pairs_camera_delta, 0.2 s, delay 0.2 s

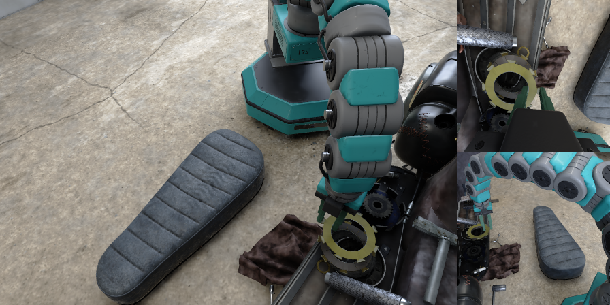R 219 151 655, 7 62 78, -81 -42 41, 24. Camera 915, -8 -62 -78

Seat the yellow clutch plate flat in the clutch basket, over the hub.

position x=+37 y=-41 z=-1 rotation rx=+1.5 ry=-2.7 rz=-0.2 grip=-24
